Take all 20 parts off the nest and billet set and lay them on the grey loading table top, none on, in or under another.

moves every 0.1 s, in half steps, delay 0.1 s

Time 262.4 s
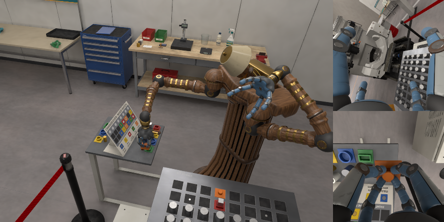C537 R469850598500600500416500446024t500479679i521500679m500522679r477500679e495761696 L607672503422528444449522583195t500610679i610500679m500390679r390500679e709708468

R437546596e522528552
R439548594e522530546
R444554585e518530534
R452558572e515530524
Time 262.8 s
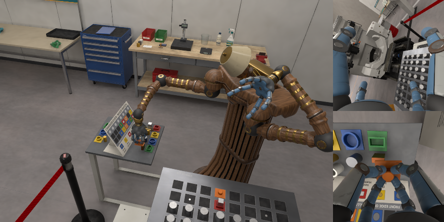C537 R453862621501600500416500446024t500479679i521500679m500522679r477500679e501768710 L606672503422528444449522583195t500610679i610500679m500390679r390500679e709708468

R470566548e512538513
R485570524
R497566508
R502556502
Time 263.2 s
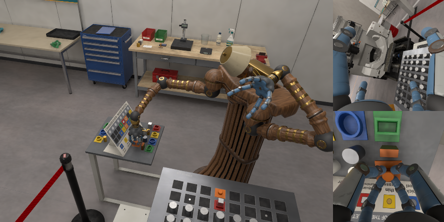C537 R448876628501600500415501447024t500479679i521500679m500522679r477500679e503774712 L606672503422528444449522583195t500610679i610500679m500390679r390500679e709708468

R502542500
R502530498
R502514500
hold
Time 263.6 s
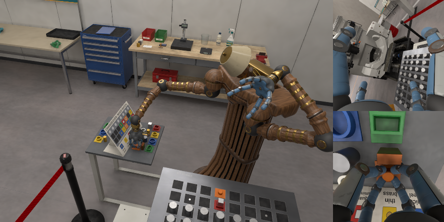C537 R448885628500600500415500447024t500479679i521500679m500522679r477500679e503780710 L606672503422528444449522583195t500610679i610500679m500390679r390500679e709708468

R502500502
hold
Rt500516492i478499487m498476486r524500486
Rt500505497i492500496m499491496r508500496
R502502500t500499500i501500500m500501500r499500500
R502500500t500499500i501500500m500501500r499500500
Rt500499500i502500500m500502500r499500500
R502498502t500498500i502500500m500502500r499500500
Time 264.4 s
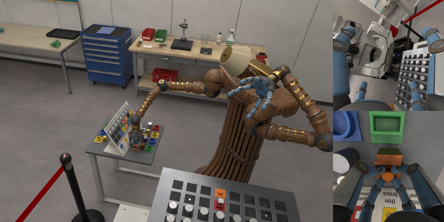C537 R448885628500600500415500447028t500476679i523500679m500524680r474500679e503780710 L607672503422528444449522583195t500610679i610500679m500390679r390500679e709708468

R502492502t500495499i507500499m500505499r495500499
R502478500t500489499i512500499m500511499r488500499
R502460500t500485500i516500500m500515500r485500500
R504434498t500483500i517500500m500517500r483500500
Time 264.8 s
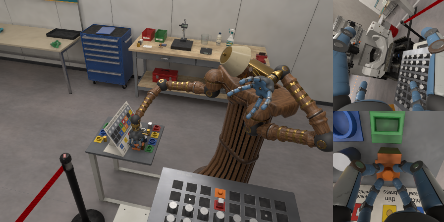C537 R448882628500600500415500447044t500468678i531500678m500532678r467500678e503779711 L606672503422528444449522583195t500610679i610500679m500390679r390500679e709708468

R509414489t500483500i518500500m500517500r483500500
R526410465500498500500t500483500i518500500m500518500r482500500e491456495
R545418436500494500500t500486500i515500500m500515500r485500500e483466474
R558432416502492498500t500492500r492500500e477470458
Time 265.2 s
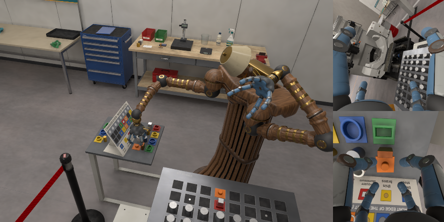C537 R454862621499600500416499445092t500444679i555500678m500555679r443500679e501768711 L607672503422528444449522583195t500610679i610500679m500390679r390500679e709708468

R563444408500492498500i505500500e473474447
R565450407500494498500e475482445
R565450407500494500500
R567452407500492500500
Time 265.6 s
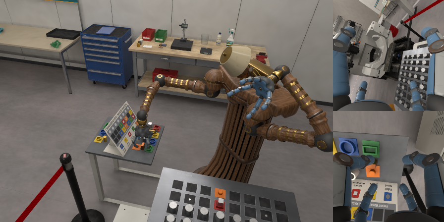C537 R466852603500600500419500441099t500441679i559500678m500559679r441500679e497763702 L606672503422528444449522583195t500610679i610500679m500390679r390500679e709708468

R570452409500492498500
R572458411500492498500
R574464410500492498500
R578468410498494500500
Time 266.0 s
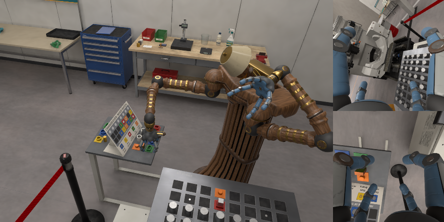C537 R481843582500600501423500437099t500441679i559500678m500559679r441500679e493758687 L607672503422528444449522583195t500610679i610500679m500390679r390500679e709708468

R580472412498494500500
R582476413500492498500
R584478413500492498500e494500404
R586482415498492500500e499502405
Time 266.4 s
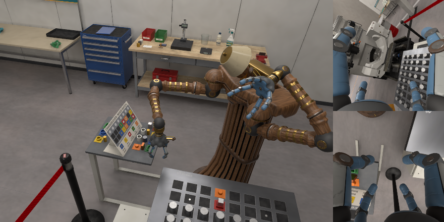C537 R499837563500600501426500433099t500441679i559500678m500559679r441500679e490755668 L607672503422528444449522583195t500610679i610500679m500390679r390500679e709708468

R587486417498492500500e503504405
R589486417498492498500
R591492418500494498500
R591494420500494500500
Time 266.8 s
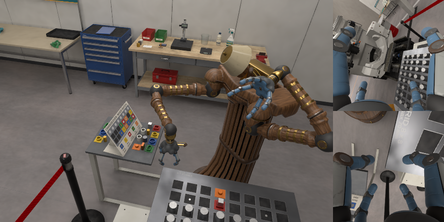C537 R518834544500600500430500429099t500441679i559500678m500559679r441500679e490755647 L607673503422528444449522583195t500610679i610500679m500390679r390500679e709707468

R591492420498492500500
R591494420498492500500
R591496420498492500500
R593498422498492500500
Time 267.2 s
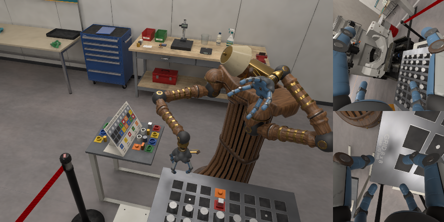C537 R538833525500600501434501425099t500441679i559500678m500559679r441500679e496754623 L607672502422528444449522583195t500610679i610500679m500390679r390500679e709707468

R593498422498494498500
R591498420498494498500
R591496420498492500500
R593496422498492500500e566510409
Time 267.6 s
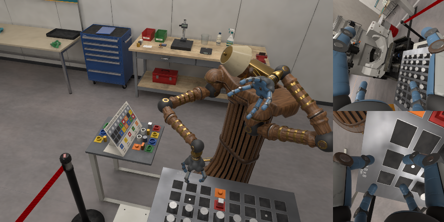C537 R558833507500600501438501422099t500441679i559500678m500559679r441500679e507755601 L607672503422528444449522583195t500610679i610500679m500390679r390500679e709707468

R593498422498492500500e572510413
R591498422498492500500e578510414
R591496422496494500500
R588502425496494500500
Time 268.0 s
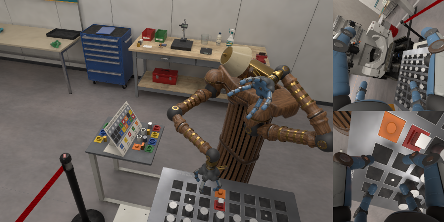C537 R579832489500600502442501418099t500441679i559500678m500559679r441500679e523756581 L607672502422528444449522583195t500610679i610500679m500390679r390500679e709707469

R582510432
R567514441
R553522455496498500500
R531526474
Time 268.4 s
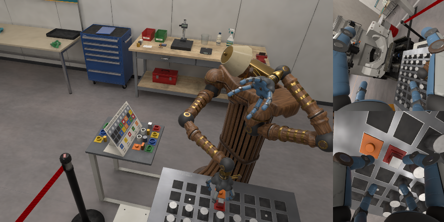C537 R597836474500600501445501417099t500441679i559500678m500559679r441500679e545759564 L607673502422528444449522583195t500610679i610500679m500390679r390500679e709706469

R515526488
R504516498
hold
hold
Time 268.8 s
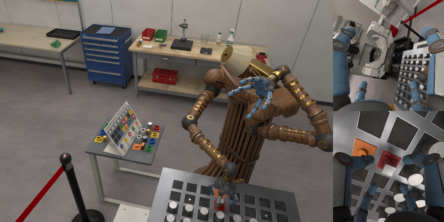C537 R599840472500600500445500417099t500441679i559500678m500559679r441500679e548761563 L607672503422528444449522583195t500610679i610500679m500390679r390500679e709706469

hold
R500498502500500500500
hold
R502510504t500505500i495500500m500495500r505500500
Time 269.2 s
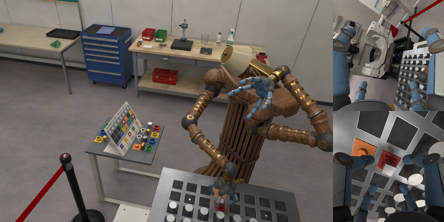C537 R598840471500600500445500417099t500441679i559500678m500559679r441500679e548761563 L607672503422528444449522583195t500610679i610500679m500390679r390500679e709707469

R502528504t500511500i489500500m500489500r511500500
R502546502t500512500i489500500m500488500r511500500
R502554500t500512500i489500500m500488500r511500500
R502550502t500512500i489500500m500488500r511500500
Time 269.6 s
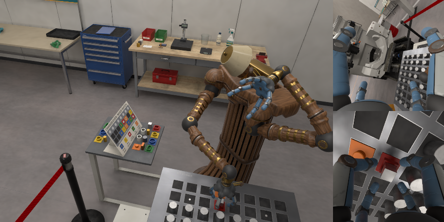C537 R599848471500600500445500417077t500452679i549500678m500549679r451500679e548764562 L607672503422528444449522583195t500610679i610500679m500390679r390500679e709706469

R500540504t500512500i489500500m500488500r511500500
R500522504t500512500i489500500m500488500r511500500
R500508502t500512500i489500500m500488500r512500500
R500500502t500499500i488500500m500490500r512500500
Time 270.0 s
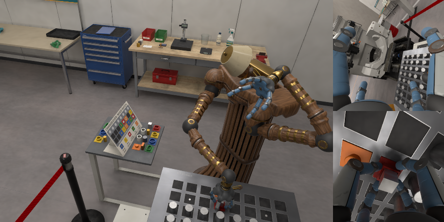C537 R599855471500600500445500417049t500467679i536500679m500535679r463500679e550769562 L607672503422528444449522583195t500610679i610500679m500390679r390500679e709706469

Rt500504497i496500498m500495497r504500498
Rt500513493i487500492m500484491r514500492
R502492504t500522490i476501486m500474485r525501486
R502476504t500522489i474501485m500472484r527500485
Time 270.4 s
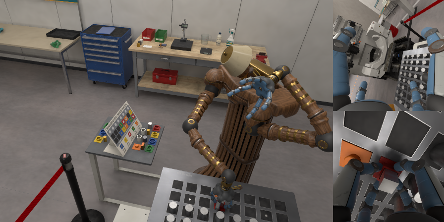C537 R599855471500600500445500417045t500468678i532500678m500532678r467500678e549769562 L607673502422528444449522583195t500610679i610500679m500390679r390500679e709707469

R500450502
R498426502i476499487
R484412518500504500500i476498488
R459416543500514500500
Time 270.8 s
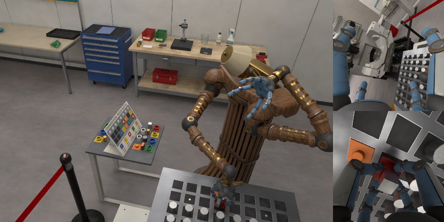C537 R598844472500600500444500417044t500469678i531501677m499532678r467499678e548764562 L607672502422528444449522583195t500610679i610500679m500390679r390500679e709706469

R431436565500522500500
R413462579502526498500
R406484586502530498500
R404494588502530500500
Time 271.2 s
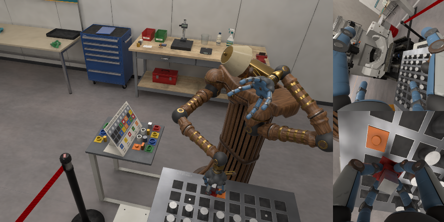C537 R583833486500600499431499427044t500469678i531501677m499532678r467499678e531756573 L606672503422528445449522583195t500610679i610500679m500390679r390500679e709706469

R406500588502530500500e421502582
R408500588502530500500i477497488m503473486r527502486e426506588
R406500588504530500500
R406500588504530500500
